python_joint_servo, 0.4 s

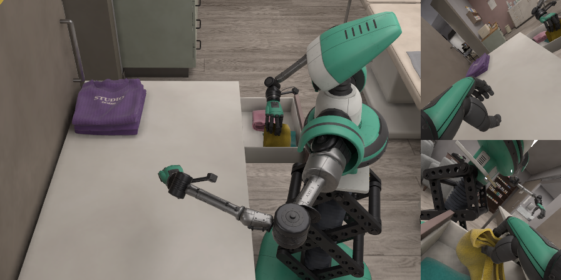R joints 20 87 -57 106 148 -67 -126, 241 -266 795, -11 44 -89, -23 86 46, 4, tips 21 32 125, 22 53 126, 8 51 126, -11 43 119, -27 48 110. L joints 59 78 -52 96 122 -59 -55, 504 313 975, 11 -19 -98, -49 84 -22, 47, tips 15 -16 124, 21 -77 125, 4 -78 125, -13 -78 122, -28 -80 109. Torso joints 253. Base. Camera 134 1310 2139, 19 -72 -67, -97 -26 1
right.servo_j([0.351, 1.527, -0.994, 1.850, 2.574, -1.171, -2.193])
right.gripper.move(0.004)
right.move_thumb(0.021, 0.032, 0.125)
right.move_index(0.022, 0.053, 0.126)
right.move_middle(0.008, 0.051, 0.126)
right.move_ring(-0.011, 0.043, 0.119)
right.move_little(-0.027, 0.048, 0.110)
left.servo_j([1.030, 1.364, -0.906, 1.673, 2.122, -1.022, -0.964])
left.gripper.move(0.047)
left.move_thumb(0.015, -0.016, 0.124)
left.move_index(0.021, -0.077, 0.125)
left.move_middle(0.004, -0.078, 0.125)
left.move_ring(-0.013, -0.078, 0.122)
left.move_little(-0.028, -0.080, 0.109)
torso.move(0.253)
base.move(0.000, 0.000, 0.000)

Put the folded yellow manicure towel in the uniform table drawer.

right.servo_j([0.343, 1.506, -0.996, 1.778, 2.595, -1.229, -2.235])
right.gripper.move(0.000)
right.move_thumb(0.020, 0.077, 0.102)
right.move_index(0.019, 0.026, 0.113)
right.move_middle(0.005, 0.038, 0.118)
right.move_ring(-0.011, 0.042, 0.119)
left.move_index(0.021, -0.078, 0.125)
left.move_ring(-0.013, -0.078, 0.121)
left.move_little(-0.028, -0.081, 0.110)
